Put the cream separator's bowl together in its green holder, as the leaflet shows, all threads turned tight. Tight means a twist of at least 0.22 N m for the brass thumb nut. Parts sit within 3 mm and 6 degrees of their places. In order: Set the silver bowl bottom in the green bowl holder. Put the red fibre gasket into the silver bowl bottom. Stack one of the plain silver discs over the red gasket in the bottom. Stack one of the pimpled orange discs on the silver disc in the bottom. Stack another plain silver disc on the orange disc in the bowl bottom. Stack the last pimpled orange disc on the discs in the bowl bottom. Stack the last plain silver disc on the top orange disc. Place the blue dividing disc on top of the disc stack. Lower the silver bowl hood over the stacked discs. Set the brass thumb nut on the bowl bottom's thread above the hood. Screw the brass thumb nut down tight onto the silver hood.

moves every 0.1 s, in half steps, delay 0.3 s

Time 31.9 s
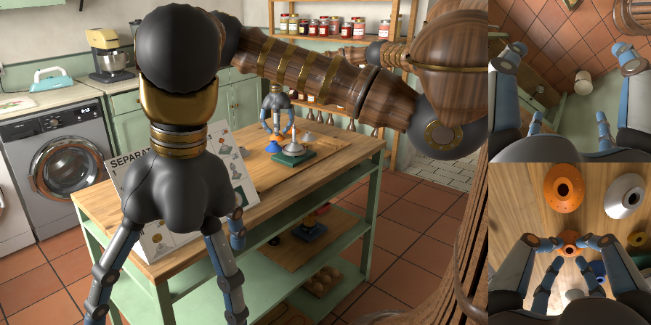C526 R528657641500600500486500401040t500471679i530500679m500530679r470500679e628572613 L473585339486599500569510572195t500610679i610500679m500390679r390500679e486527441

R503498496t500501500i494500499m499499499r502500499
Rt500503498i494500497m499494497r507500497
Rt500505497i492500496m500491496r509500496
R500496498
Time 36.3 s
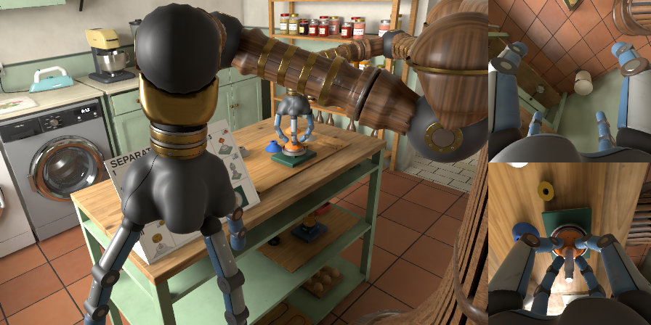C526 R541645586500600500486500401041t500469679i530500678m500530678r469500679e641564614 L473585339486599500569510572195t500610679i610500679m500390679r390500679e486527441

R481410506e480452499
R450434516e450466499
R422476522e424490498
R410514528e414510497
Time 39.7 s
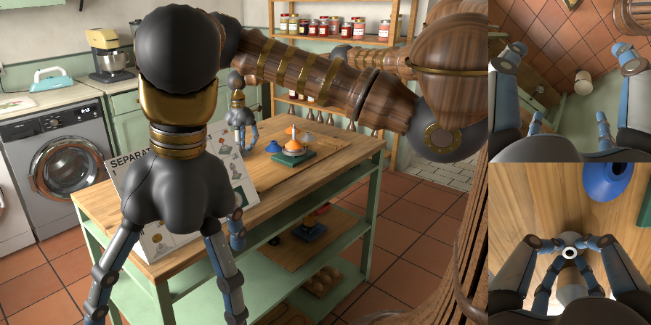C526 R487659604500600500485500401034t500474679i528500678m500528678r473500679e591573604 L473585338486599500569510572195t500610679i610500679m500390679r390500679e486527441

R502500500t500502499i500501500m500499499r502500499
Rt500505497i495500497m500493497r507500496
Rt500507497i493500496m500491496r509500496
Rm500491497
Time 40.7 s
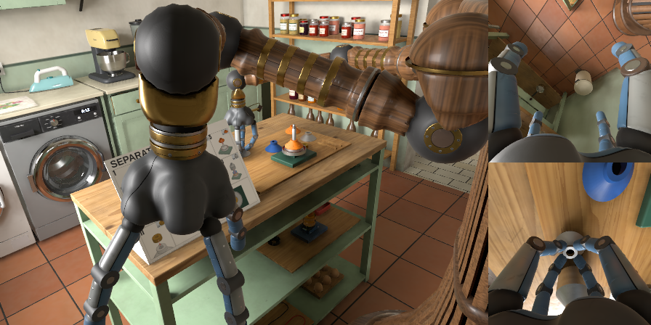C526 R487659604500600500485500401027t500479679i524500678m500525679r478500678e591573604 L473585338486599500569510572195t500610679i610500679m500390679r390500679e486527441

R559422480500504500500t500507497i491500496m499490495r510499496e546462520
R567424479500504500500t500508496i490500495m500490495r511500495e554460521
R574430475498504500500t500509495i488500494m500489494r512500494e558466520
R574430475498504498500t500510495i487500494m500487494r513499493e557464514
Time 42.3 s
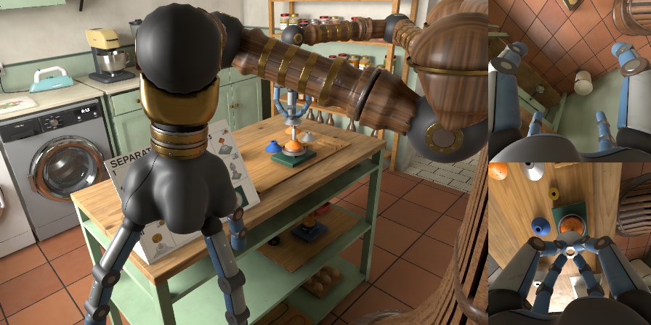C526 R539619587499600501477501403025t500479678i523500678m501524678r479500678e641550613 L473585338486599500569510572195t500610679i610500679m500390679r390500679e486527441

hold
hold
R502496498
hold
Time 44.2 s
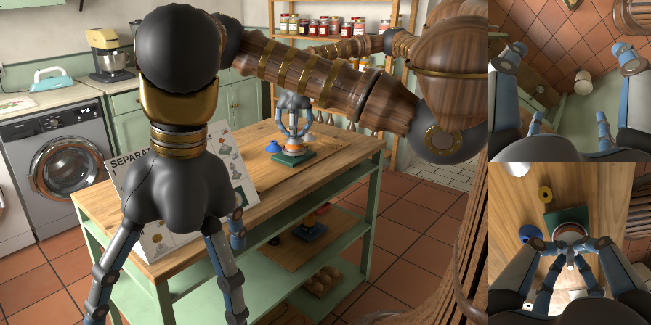C526 R541640586500600500477500403025t500480679i523500678m501524678r479500678e641562614 L473585339486599500569510572195t500610679i610500679m500390679r390500679e487528441

Rt500498500i502500500m500502500r498500500
Rt500497500i503500500m500503500r497500500
R502498498t500493500i506500500m500506500r494500500
Rt500492500i507500500m500506500r492500500
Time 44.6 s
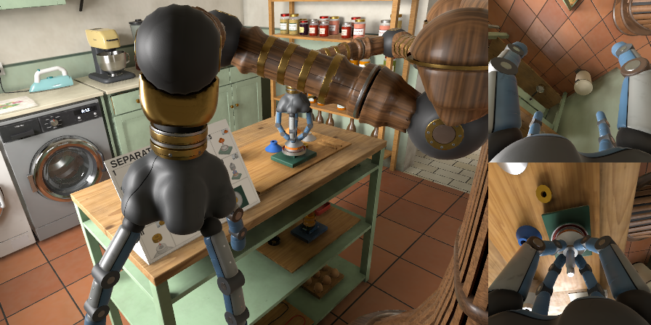C526 R540642586500600500477500403029t500478679i525500678m501526679r477500678e641563614 L473585338486599500569510572195t500610679i610500679m500390679r390500679e486527441

Ri504500501m499504500
R502484498i502500501
R502464498r498500501
R502436500
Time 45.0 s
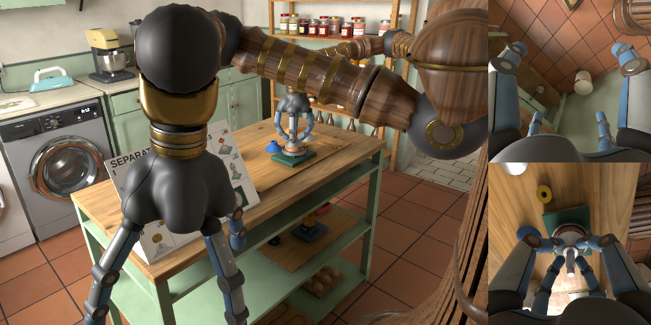C526 R541642586500600500477500403041t500470679i530500678m501531679r471500678e641563614 L473585339486599500569510572195t500610679i610500679m500390679r390500679e486527441

R501410504e500454500
R504420531e508458499
R507454568e516476498
R512492594e518500498
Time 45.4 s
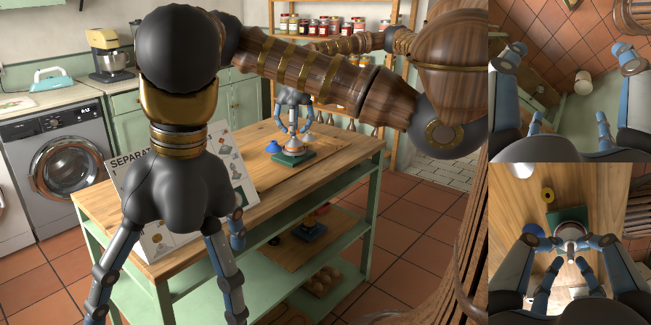C526 R541632587500600500477500403044t500469679i532500679m500532679r468500679e642559614 L473585339486599500569510572195t500610679i610500679m500390679r390500679e486527441

R512516605e520512499
R512530605e514520500
R513532603e506524501
R513530601e504520501
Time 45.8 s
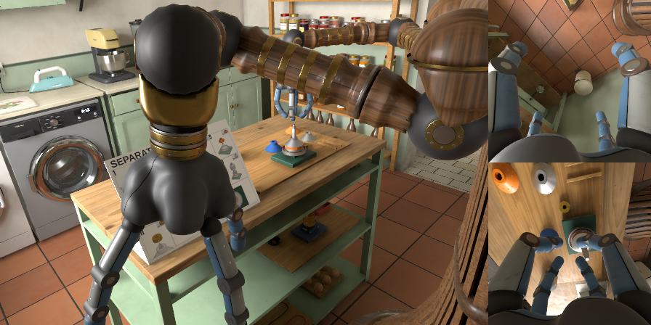C526 R542625603500600500477500403044t500469679i532500679m500532679r468500679e646553613 L473585338486599500569510572195t500610679i610500679m500390679r390500679e486527441

R513534599e498524502
R513532601e492520501
R511534602e482520502
R511538600e480520501
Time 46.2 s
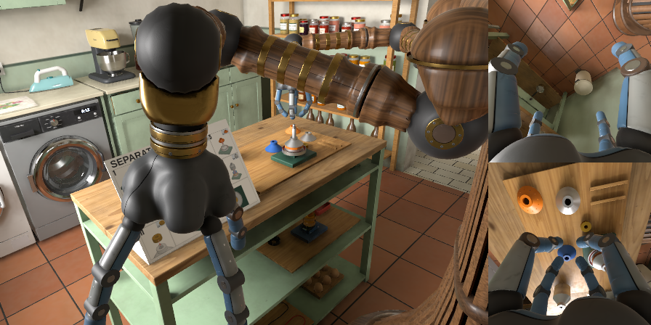C526 R545632626500600499477499403044t500469679i532500679m500532679r468500679e649558613 L473585339486599500569510572195t500610679i610500679m500390679r390500679e486527441

R512542596e476526501
R510538580e474528501
R507532555e476518501
R504520529
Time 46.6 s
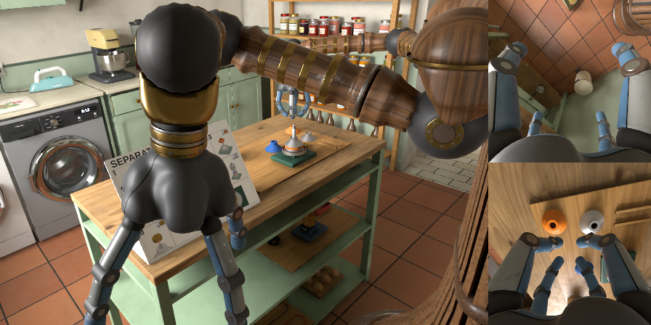C526 R547639645500600499477499403044t500469679i532500679m500532679r468500679e647562613 L473585339486599500569510572195t500610679i610500679m500390679r390500679e486526441

R501506508
hold
hold
hold
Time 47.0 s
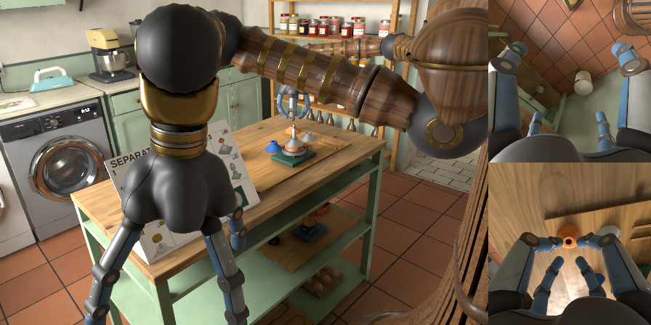C526 R549646659500600499477499403044t500469679i532500679m500532679r468500679e643566614 L473585339486599500569510572195t500610679i610500679m500390679r390500679e486527441

hold
R500498498
R498498498
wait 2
R502498498
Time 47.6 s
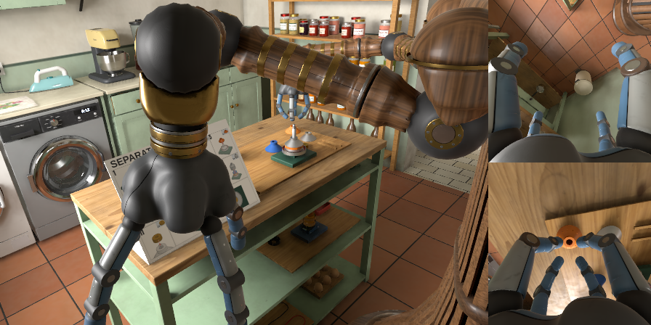C526 R549647659500600500477500403044t500469679i532500679m500532679r468500679e643566614 L473585339486599500569510572195t500610679i610500679m500390679r390500679e486527441

R502512498
R500530498
R500542498
R500544498t500503500i497500500m500498500r503500500
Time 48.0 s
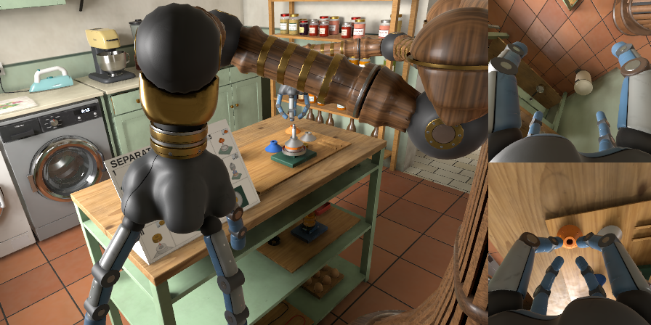C526 R549647659500600500477500403044t500469679i532500679m500532679r468500679e643566614 L473585339486599500569510572195t500610679i610500679m500390679r390500679e486527441

R501536496t500505500i495500500m500495500r506500500
R501524496t500505500i495500500e490514499
R502510498t500505500i494500500m500495500r506500500e490504501
Rt500505500i494500500m500495500r506500500e492500501
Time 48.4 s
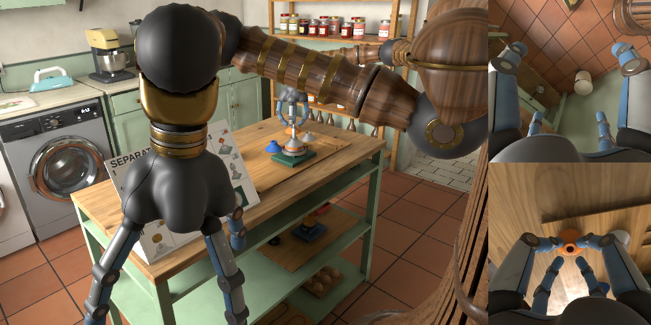C526 R549655660500600500477500403043t500469679i531500679m500532679r469500679e642572613 L473585339486599500569510572195t500610679i610500679m500390679r390500679e486527441

Rt500505500i494500500m500495500r506500500
Rt500501500i498500499m500498500r503500499
Rt500504497i493500495m500493496r508500495
Ri492500495r508500495
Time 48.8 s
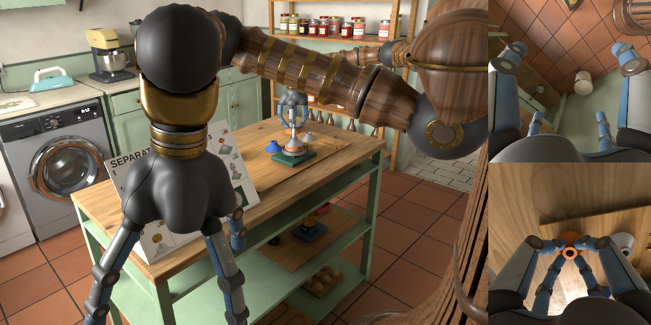C526 R549659659500600500477500403031t500476679i525500680m500526679r475500680e642573613 L473585339486599500569510572195t500610679i610500679m500390679r390500679e486527441

R501496496m500493496
R501480494
R500460488
R498438466t500504498i492500496m500494497r507500496
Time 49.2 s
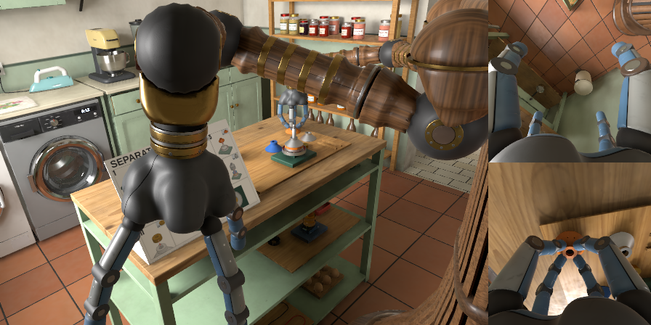C526 R549659659500600500477500403027t500477678i523500678m500524678r477500678e642573613 L473585339486599500569510572195t500610679i610500679m500390679r390500679e486527441

R495428443t500505498i491500496m500493497r509500496e514460502
R494430425t500506497i490500495m500492496r510500495e512462502
R491438414t500507497i489500495m500491496r511500495e508468501
R492444410t500507496i488500494m500490495r512500494e504474501
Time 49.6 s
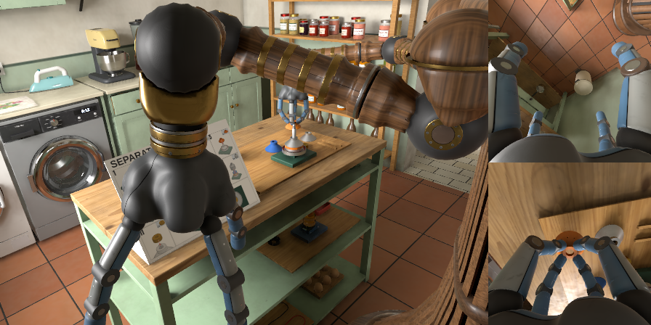C526 R548651656500600500477500403027t500477678i523500678m500524678r478500678e644569613 L473585339486599500569510572195t500610679i610500679m500390679r390500679e486527441

R492444408t500508496i486500493m500488494r513500493e504476501
R490442408e498472500
R492446406e494474501
R490444408m501488494e488472500
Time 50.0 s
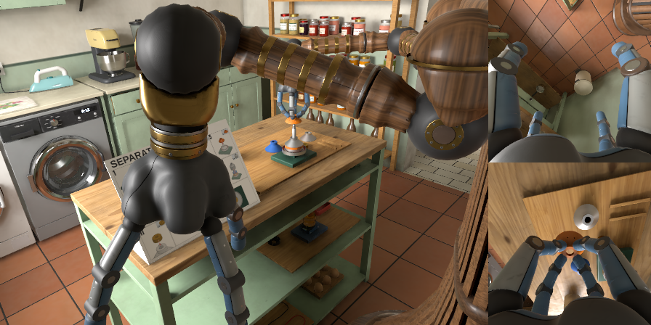C526 R547638639500600501477501403026t500478678i523500678m500523678r478500678e648562613 L473585338486599500569510572195t500610679i610500679m500390679r390500679e486527441

R490448406e486472500
R491458402e482480500
R491462400e476480501
R491478398e469490502
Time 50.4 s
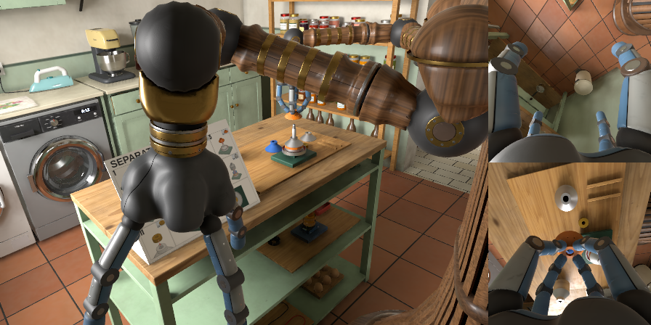C526 R544626620499600501477501403025t500478678i523500678m500523678r478500678e649554613 L473585339486599500569510571195t500610679i610500679m500390679r390500679e486526441

R489488402e466492502
R492502420
R495506445
R498504469
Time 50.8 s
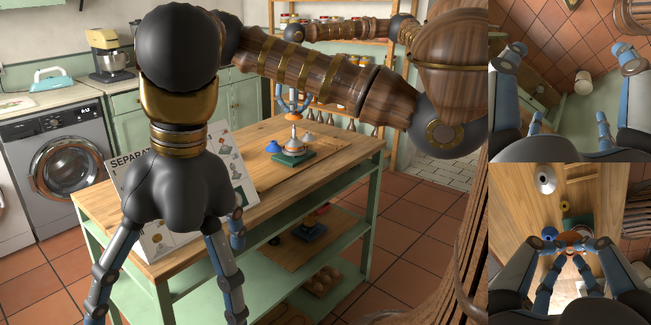C526 R542618596500600501477501403025t500478678i523500678m500523678r478500678e646550613 L473585339486599500569510572195t500610679i610500679m500390679r390500679e486526441

hold
hold
hold
R500512498
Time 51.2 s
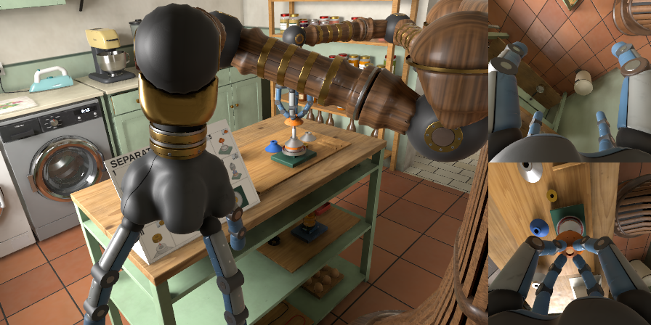C526 R541619586500600501477501403025t500478678i523500678m500523678r478500678e641550613 L473585339486599500569510572195t500610679i610500679m500390679r390500679e486527441

R500528498
R501540496
R500546498e494524503
R502554498e492524501
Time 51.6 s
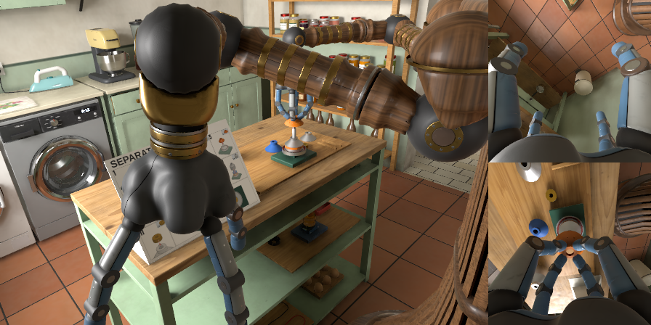C526 R541621586500600500477500403025t500478678i523500678m500523678r478500678e641551613 L473585338486599500569510572195t500610679i610500679m500390679r390500679e486527441

R502556498
R503550496r512499494
R501534496t500506497i489501495m500491496r509499496
R500520498t500502499i496500499m500497499r503500499
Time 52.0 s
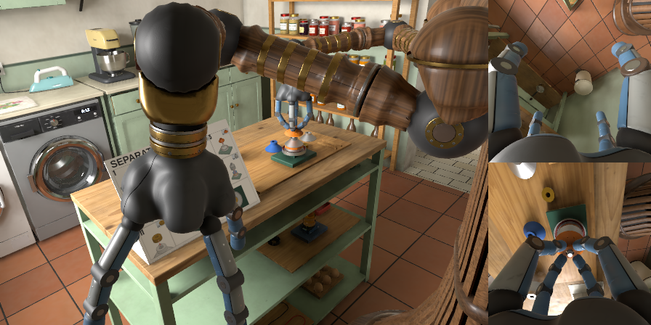C526 R541633586500600500477500403025t500478678i523500678m500523678r478500678e641556614 L473586338486599500569510572195t500610679i610500679m500390679r390500679e486526441

R502506498t500499500i501500500m500501500r499500500
R503500496t500499500i502500500m500501500r499500500
Rt500498500i502500500m500502500r498500500
R500498498t500498500i503500500m500503500r498500500
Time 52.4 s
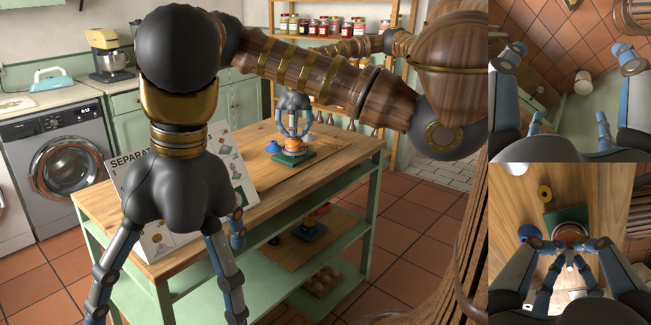C526 R540640586500600500477500403026t500478678i523500678m500523678r478500678e641562614 L473585339486599500569510572195t500610679i610500679m500390679r390500679e486527441

Rt500494500i506500500m500506500r493500500
Rt500494500i506500500r493500500
Rt500495500m500505500
R502482498i503500501m500503501r496500501
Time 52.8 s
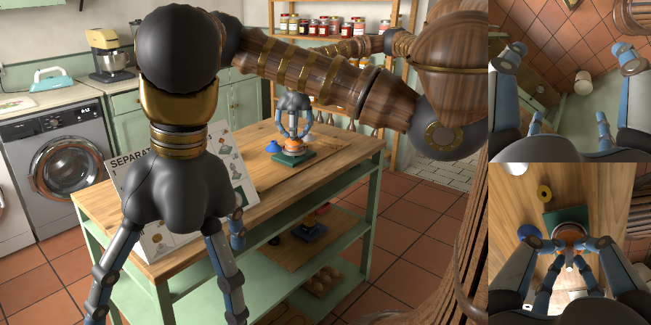C526 R540640586500600500477500403032t500475678i525500678m500526678r476500678e641562614 L473585339486599500569510572195t500610679i610500679m500390679r390500679e486527441

R502464498
R502438500e498464500
R505416507e500450498
R516432530e520466499
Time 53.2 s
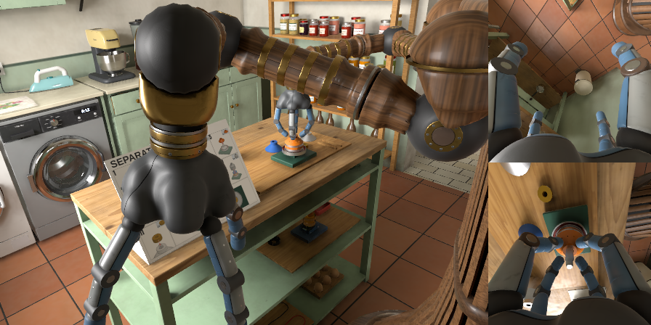C526 R541638586500600500477500403043t500469678i531500679m500531678r469500678e641561614 L473585339486599500569510572195t500610679i610500679m500390679r390500679e486527441

R530470560e541488497
R538508580e549508496
R539532584e545524498
R539538584e537528497
